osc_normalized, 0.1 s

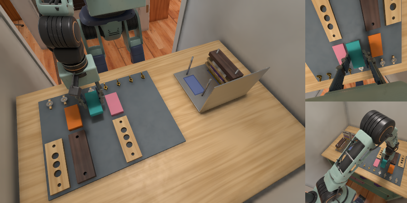R 486 -209 84, 1 0 -100, -1 -100 0, 44. Base. Camera 862 -169 605, -47 26 -84, 41 91 5

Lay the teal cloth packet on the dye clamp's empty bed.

[0.006, 0.117, 0.065, 0.000, 0.000, 0.000, 0.47, 0.000, 0.000, 0.000]
